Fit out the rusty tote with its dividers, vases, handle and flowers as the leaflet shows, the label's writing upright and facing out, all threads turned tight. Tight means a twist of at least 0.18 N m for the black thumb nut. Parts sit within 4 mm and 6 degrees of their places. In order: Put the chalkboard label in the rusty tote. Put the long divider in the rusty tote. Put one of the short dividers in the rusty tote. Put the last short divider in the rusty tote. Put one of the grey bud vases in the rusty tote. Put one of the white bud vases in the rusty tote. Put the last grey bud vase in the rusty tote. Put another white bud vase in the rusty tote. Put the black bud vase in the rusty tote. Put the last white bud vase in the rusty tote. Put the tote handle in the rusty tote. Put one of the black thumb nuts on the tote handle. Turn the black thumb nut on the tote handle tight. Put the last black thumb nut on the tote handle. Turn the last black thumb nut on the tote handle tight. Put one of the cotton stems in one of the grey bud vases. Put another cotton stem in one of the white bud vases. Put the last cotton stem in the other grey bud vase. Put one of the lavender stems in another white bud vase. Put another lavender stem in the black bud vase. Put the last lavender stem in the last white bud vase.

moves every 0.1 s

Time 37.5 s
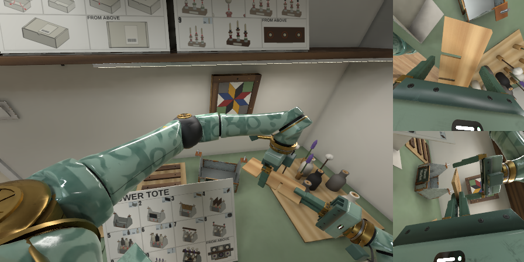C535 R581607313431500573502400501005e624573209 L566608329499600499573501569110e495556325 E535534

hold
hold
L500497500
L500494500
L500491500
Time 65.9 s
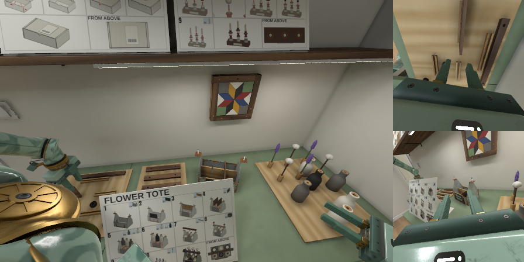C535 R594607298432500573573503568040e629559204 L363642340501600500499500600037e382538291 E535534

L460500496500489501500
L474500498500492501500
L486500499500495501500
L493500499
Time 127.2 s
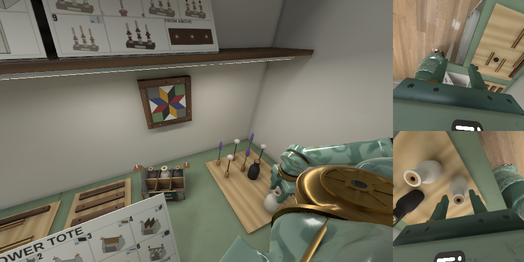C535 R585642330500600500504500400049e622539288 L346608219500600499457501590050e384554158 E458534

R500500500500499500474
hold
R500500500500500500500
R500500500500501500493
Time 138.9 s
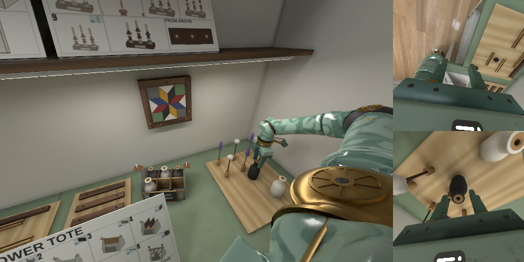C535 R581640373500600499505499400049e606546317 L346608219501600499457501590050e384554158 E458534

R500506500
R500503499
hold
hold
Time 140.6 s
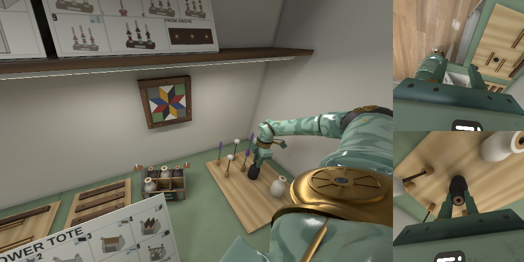C535 R581641373500600499505499400027e605547318 L346608219500600499457501590050e384554158 E458534

R497473494500499500500e510493489
R488469483500496500500e514491482
R478470471500493501500
R470473467500490500500
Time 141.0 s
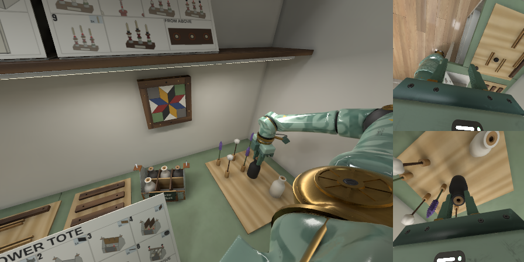C535 R574628364500600500512500401027e611543311 L346608219500600499457501590050e384554158 E458534

R464475469500489500500
R459478473499489500500
R456480477499488500500
R453482480499488501500
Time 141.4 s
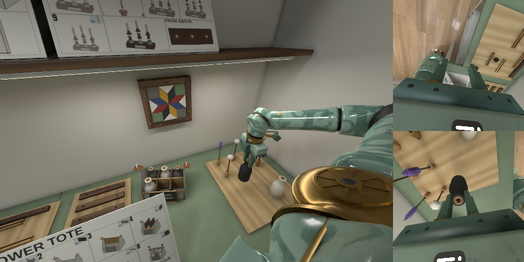C535 R557619353501600500529500404027e611541310 L346608219500600499457501590050e384554158 E458534

R452483481499488501500
R452484482500488500500
R452484482500488500500
R452483482499488501500
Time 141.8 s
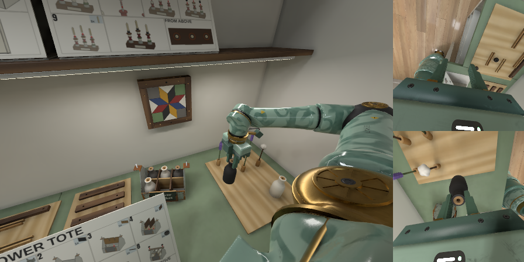C535 R536612345501600500545500411027e604546319 L346608219500600499457501590050e384554158 E458534

R451483483499488501500
R451485484500487501500
R451486485500487500500e460512529
R450487487500488500500
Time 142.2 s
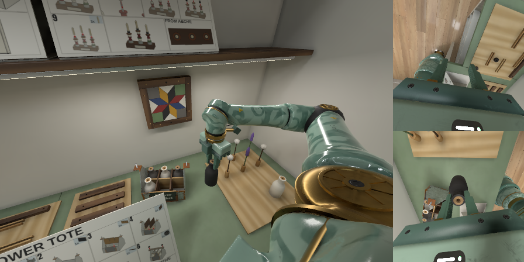C535 R515606339501600500561499421027e589552332 L346608219500600499457501590050e384554158 E458534

R448488490500488501500
R448492492500487501500
R448493495500487500500
R447495498500487500500
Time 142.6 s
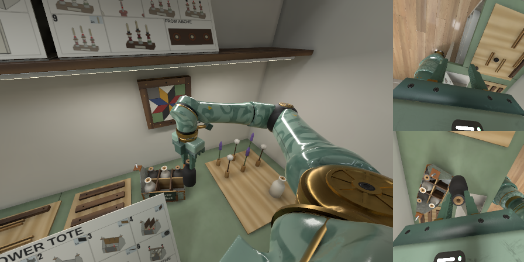C535 R493603336501600500575499434027e567555341 L346608219500600499457501590050e384554158 E458534

R447497500500487501500
R449500506500487502500
R452503513501487501500
R461507518501490501500
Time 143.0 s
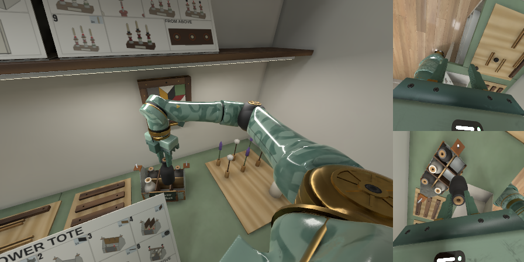C535 R471604340501600500587499450027e545555344 L346608219500600499457501590050e384554158 E458534

R472508520501492502500
R484506516501495502500
R493503510501497501500
R498501505
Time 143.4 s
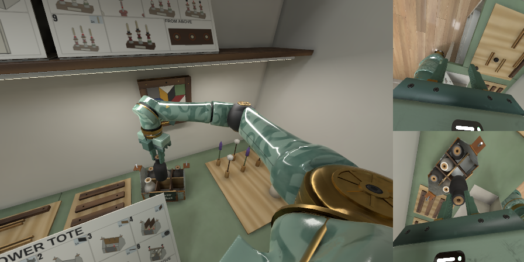C535 R465606345500600500590500456027e537555343 L346608219500600499457501590050e384554158 E458534

R499500503
R500500501
hold
hold
hold
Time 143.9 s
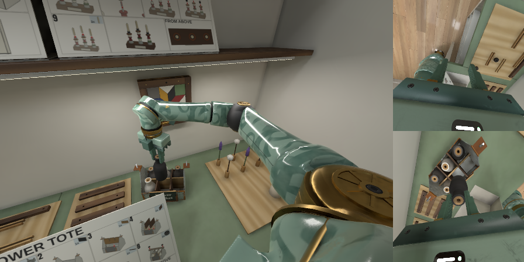C535 R464606346500600501590501456027e537555343 L346608219501600499457501590050e384554158 E458534

R500509501
R499519501
R499524501500500499500
R499524502
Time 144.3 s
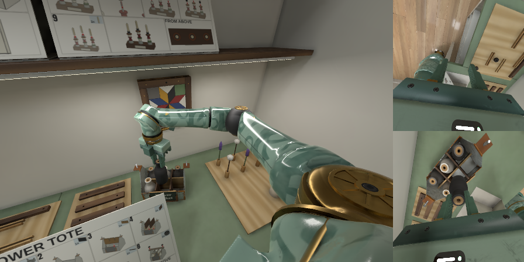C535 R464615346500600500590500456027e536558342 L346608219501600499457501590050e384554158 E458534

R500522501
R500519501
R500517500
R500516500500500499500
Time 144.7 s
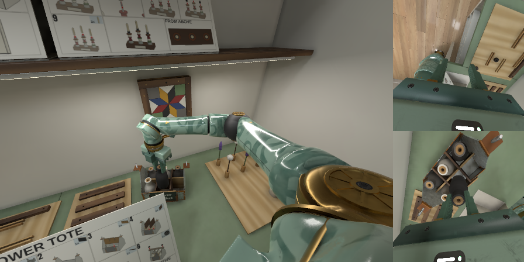C535 R463623347501600500590500456027e535563342 L346608219501600499457501590050e384554158 E458534

R501520500
R501525499
R501528500
R501528500e499519495
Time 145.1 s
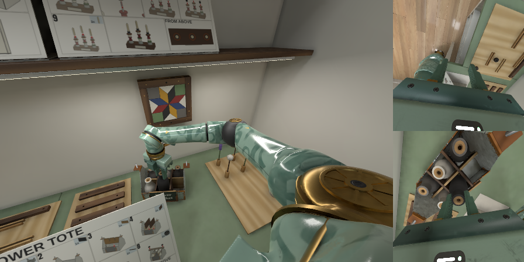C535 R464633347501600500590499456027e534568340 L346608219501600499457501590050e384554158 E458534

R501525499
R500522499
R500515500
R501508500
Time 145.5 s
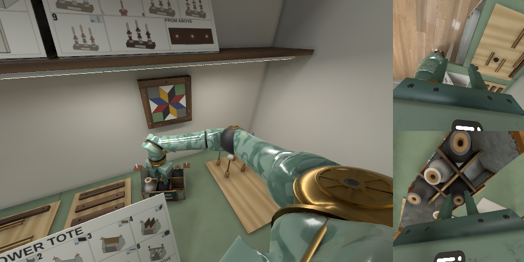C535 R464643347501600500590499456027e534574338 L346608219500600499457501590050e384554158 E458534

R501503500
R501502500
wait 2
R500499500
hold
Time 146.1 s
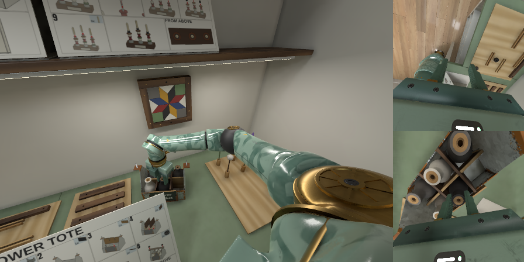C535 R464643347501600500590499456027e533574338 L346608219501600499457501590050e384554158 E458534

hold
hold
R501500500500500500514
hold
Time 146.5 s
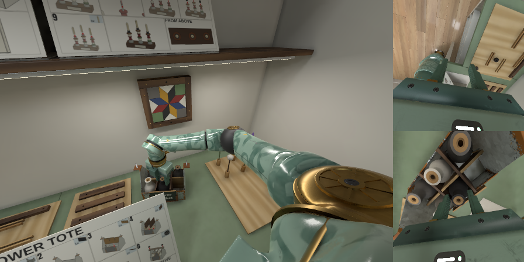C535 R464643347501600500590499456041e533574338 L346608219501600499457501590050e384554158 E458534

hold
R500491499
R500480499
R507471497
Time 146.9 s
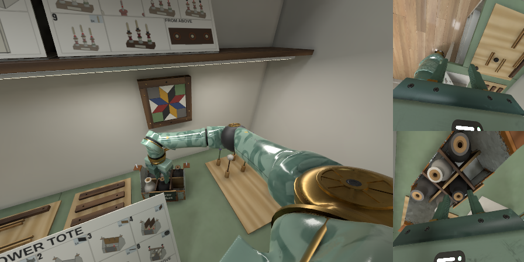C535 R464639347501600500590499456041e534572339 L346608219501600499457501590050e384554158 E458534

R516466495500501500500
R526464493500502500500
R535466491500503500503
R544474492500503500500
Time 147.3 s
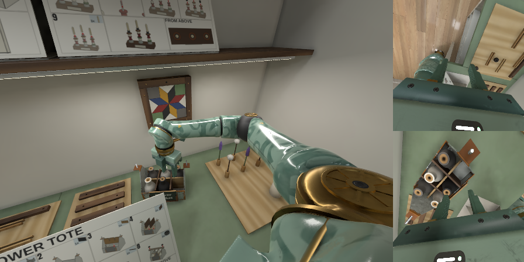C535 R476623344500600501588500453044e546564342 L346608219501600499457501590050e384554158 E458534

R550483495500503500500
R553493499499503499500
R554500501499503499500
R554504502500503499500
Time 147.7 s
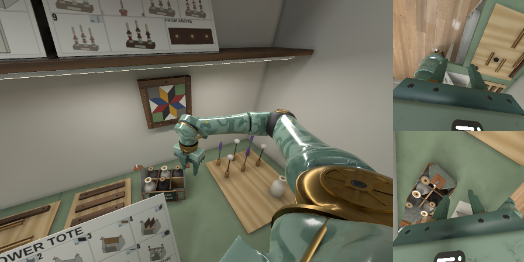C535 R498621343500600501586500449044e567560340 L346608219501600499457501590050e384554158 E458534

R554505502500504499504
R554505502
R554506502499503500500
R554506502499503500500
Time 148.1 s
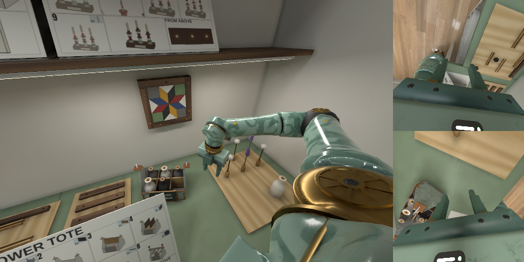C535 R521623344500600500584500445048e588555332 L346608219501600499457501590050e384554158 E458534

R553506502500503499500
R553506502500503499500
R553506502500504500500
R553506502500503500500
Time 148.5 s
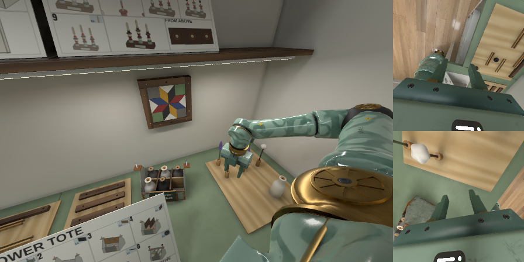C535 R544626345500600500581500441048e604547319 L346608219501600499457501590050e384554158 E458534

R554506501500503499500
R554506501500503499500
R553506501500503500500
R553506502500503500500
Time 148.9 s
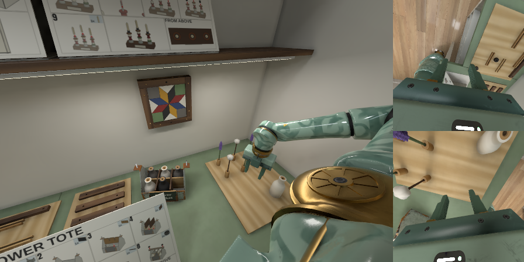C535 R567629346500600500578500438048e613538307 L346608219501600499457501590050e384554158 E458534

R553507502500503500500e513489474
R553507501500503500500
R553507501500503500500
R548505501500503499500
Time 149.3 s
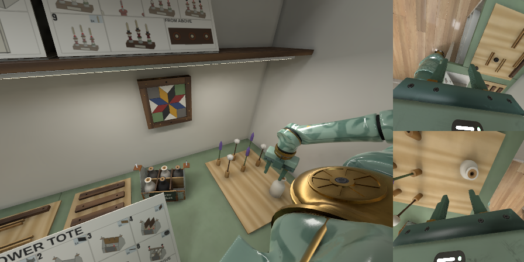C535 R589632347500600500575500434048e617533297 L346608219501600499457501590050e384554158 E458534

R540504501
R528503501500502500500
R517502500
R508501500
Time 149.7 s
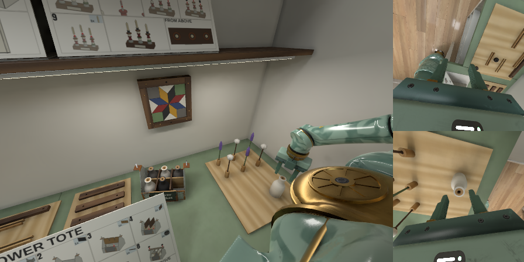C535 R600633347500600500574500433048e618532294 L346608219501600499457501590050e384554158 E458534

R503500500
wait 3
R500500500
hold
hold
R500500500
hold
R500500500
hold
R500500500
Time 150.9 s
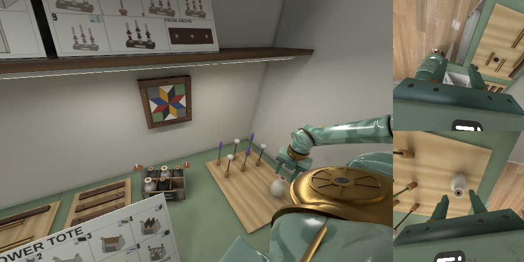C535 R600633347500600500574500433048e618532294 L346608219501600499457501590050e384554158 E458534

R500508500
R501518500e500509505
R501519500
R500514500
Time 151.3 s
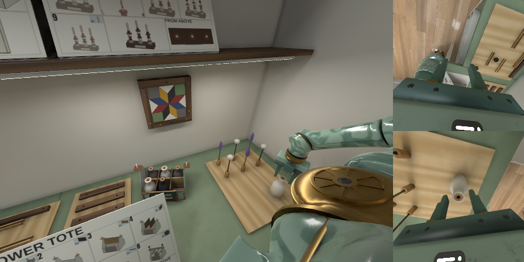C535 R600639347500600500574500433048e618536297 L346608219501600499457501590050e384554158 E458534

R501508499
R500504499
R500501500
hold
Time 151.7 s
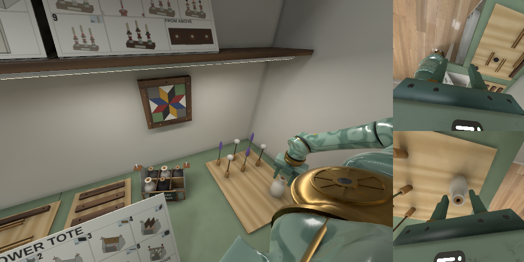C535 R600642347500600500574500433048e618537298 L346608219501600499457501590050e384554158 E458534

R500500500501500500474
hold
hold
hold
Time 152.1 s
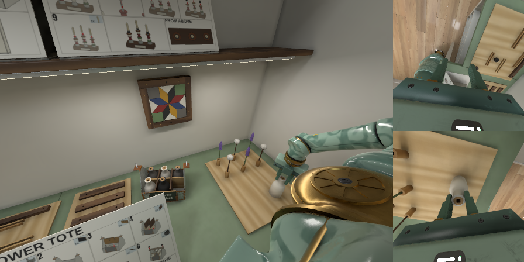C535 R600642347500600501574501433027e618536298 L346608219501600499457501590050e384554158 E458534

hold
R500499500500500500493
R500499500500500500504
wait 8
R499485499
R494472497
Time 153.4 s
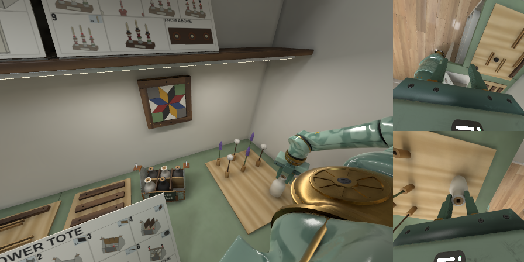C535 R600638347500600501574500433027e618535296 L346608219500600499457501590050e384554158 E458534

R477471493500502500500
R460476489500503500500e501493494
R451481487500503500500e500498499
R448484487
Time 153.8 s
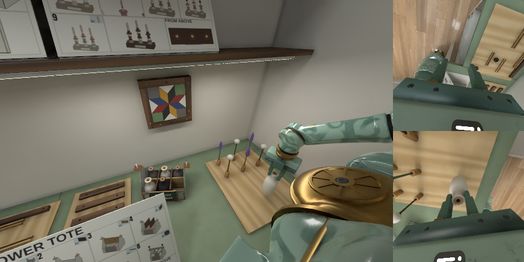C535 R583628342501600501571500430027e618531294 L346608219500600499457501590050e384554158 E458534

R448486487499502501500
R448487487500503501500
R448488488500503501500
R447488489500503500500e490517526
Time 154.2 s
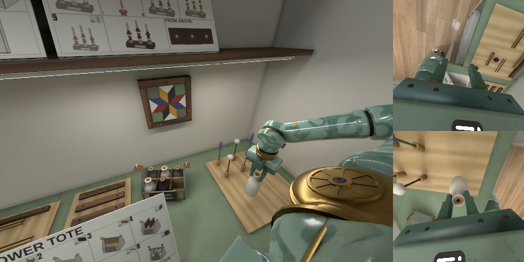C535 R561622337501600501568500427027e616533301 L346608219500600499457501590050e384554158 E458534

R446488489500503500500
R447488490500503501500
R447489491500503501500
R446489492500502501500
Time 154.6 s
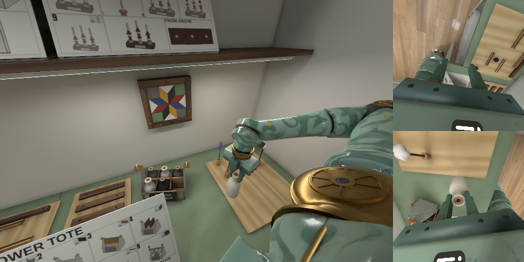C535 R538618333501600502565500424027e607543316 L346608219500600499457501590050e384554158 E458534

R446489493500502501500
R446488494500503501500
R446488496500503501500
R446489497500503500500
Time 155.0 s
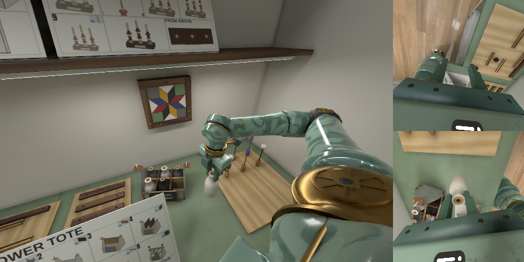C535 R515613331501600502562501421027e589555331 L346608219500600499457501590050e384554158 E458534

R446489500500503500500e445514527
R446489504500503501500e445506522
R447490509500502501500e446505516
R450490514500502501500e450503511
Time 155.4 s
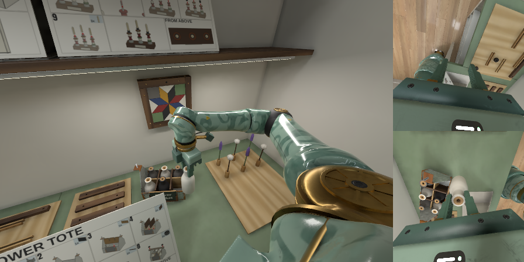C535 R491609334502600501559500419027e565560341 L346608219500600499457501590050e384554158 E458534

R458491524500502501500
R468493531501502501500
R481496527501502501500
R491498519
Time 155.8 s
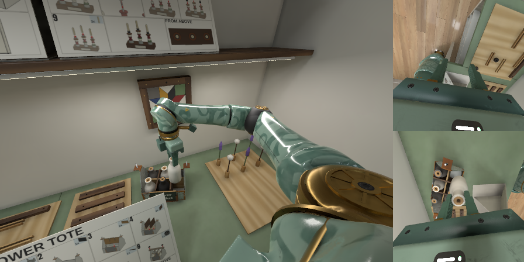C535 R479607344501600501556500417027e551558343 L346608219501600499457501590050e384554158 E458534

R497498512
R499499506
hold
R500500501
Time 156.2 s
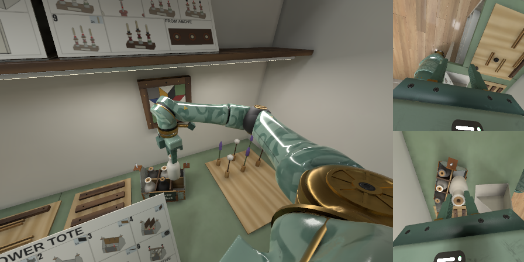C535 R478607347501600502556501417027e550558343 L346608219501600499457501590050e384554158 E458534

R501499500500501500500
R501499500
hold
hold
R502509500
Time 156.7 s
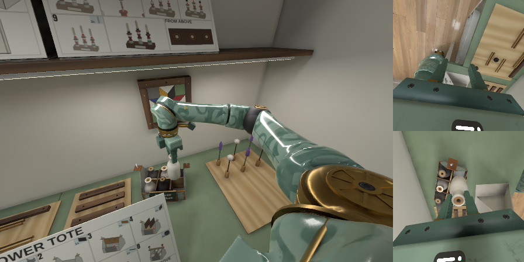C535 R478607347501600502555501417027e550558343 L346608219501600499457501590050e384554158 E458534

R503519501500500499500
R504523502
R504523502500499499500
R503521502
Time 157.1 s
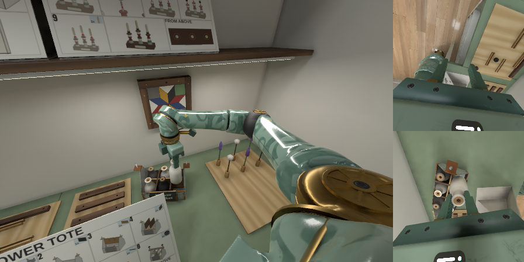C535 R480616348502600502556500417027e551562343 L346608219501600499457501590050e384554158 E458534

R502519501
R501517500
R500516499
R500520499
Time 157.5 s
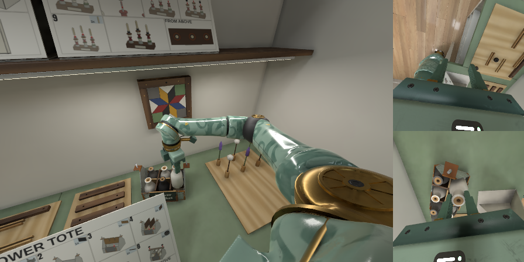C535 R480624348502600502556500417027e551566342 L346608219501600499457501590050e384554158 E458534

R501525499
R501528500
R500527500
R500525500
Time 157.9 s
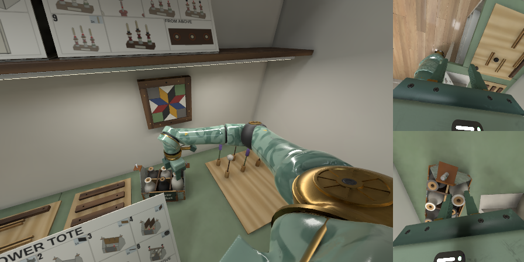C535 R480634348502600501556500417027e550572340 L346608219501600499457501590050e384554158 E458534

R501521499
R501514499
R501508499
R501504500
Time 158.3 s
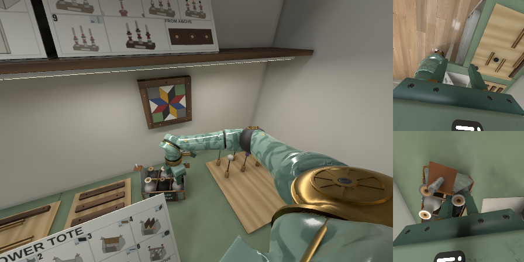C535 R480643348502600502556500417027e550575339 L346608219501600499457501590050e384554158 E458534

R500502500
hold
hold
hold
R500499500
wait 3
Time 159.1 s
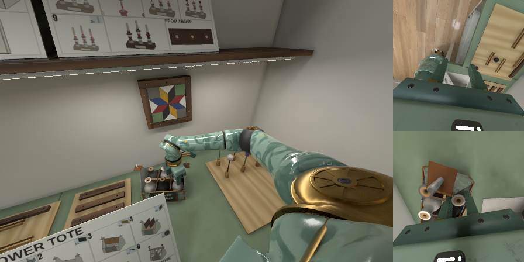C535 R480643348502600502556500417027e549575339 L346608219501600499457501590050e384554158 E458534

R501499500500500500514 L501504486500495500500
R501498500 L502510472500490500497
R501488499 L503514460500486500500
R501475498 L503515454500484500500
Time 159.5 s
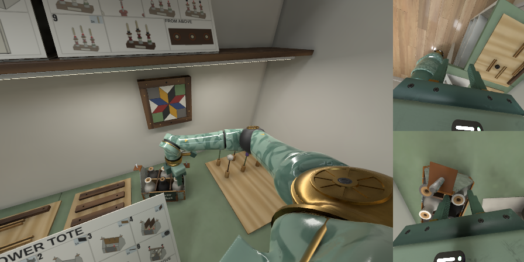C535 R480641348502600502556500417041e550574339 L347612209500600499446501584047e388554150 E458534

R503465496 L503516452500483500500
R505459493 L503517452500483500496
R510455490499501500500 L503517452500483500500
R517454489499501500503 L503517451500483500500
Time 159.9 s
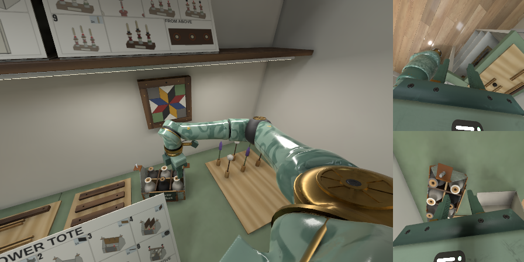C535 R482627346502600502556500417041e554566342 L348618191500600499429501570043e396548137 E458534

R531464493 L504517451500483500500
R543477498500499499500 L504517452500483500496
R551489504500498499500 L504516452500483500500
R553496506 L503516452500483500500
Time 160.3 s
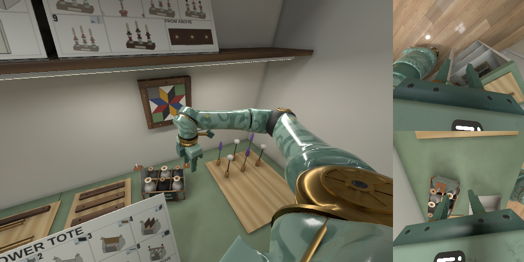C535 R499613345502600502557501418044e570558340 L350627167501600500412501547039e403542129 E458534

R554499507499498499500 L503517452500483500500e512494489
R554499507500498499504 L503517452500483500496e511498490
R554498507500498500500 L503517452500483500500
R553499507500498500500 L503517452500483501500
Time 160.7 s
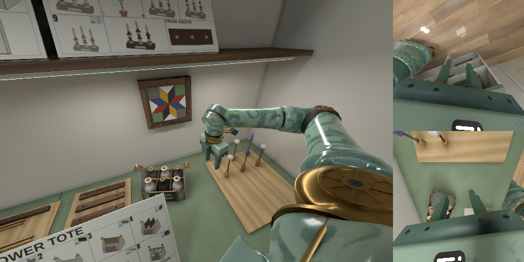C535 R522613347502600502559500419048e591552331 L351635147501600500403501522035e407540125 E458534

R549499507500498499500 L502515456500484501500
R543499506 L502513462500486500500
R531499504 L501510473500490500500
R519499503500499500500 L501506483500494500500
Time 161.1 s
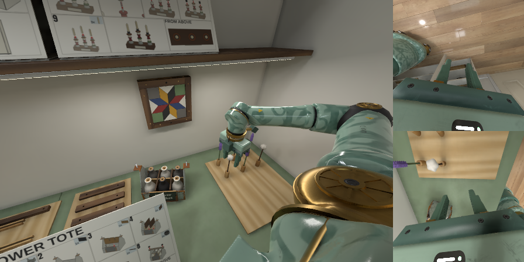C535 R539613350502600501560500420048e604546320 L352640131500600500400500502035e408541124 E458534

R509499502 L500502492
hold
hold
R500500499
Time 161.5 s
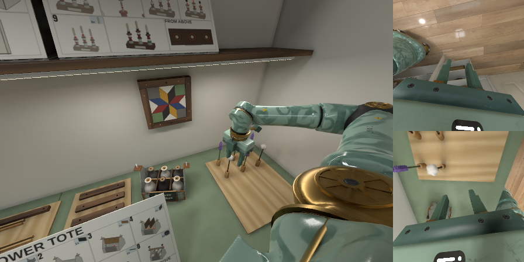C535 R542612350502600502561500421048e605545319 L352641128500600500400500500035e408541124 E458534

hold
hold
L501500501
hold
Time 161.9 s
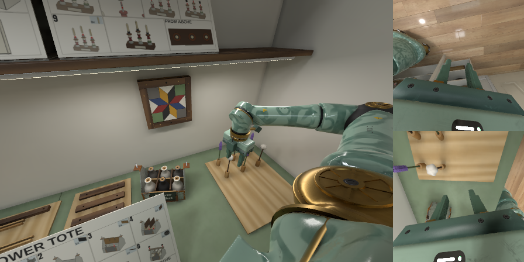C535 R542613350502600502561500421048e605545319 L352641129500600500400500500035e408541124 E458534

hold
hold
E506500
E524500
E553500
